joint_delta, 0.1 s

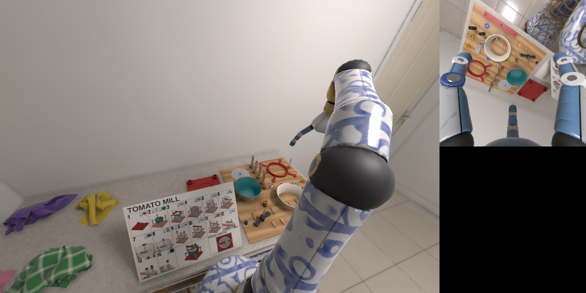R joints 68 15 24 65 -6 101 -136, 329 -333 1303, 0 0 -100, 0 100 0, 142, tips 0 -82 147, 71 41 147, -71 41 147. Torso joints 579. Base. Camera 24 125 1621, 78 -24 -57, -30 -96 0

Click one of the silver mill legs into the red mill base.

R492505502509498487510499t500505500i496498500m504498500 B500500500
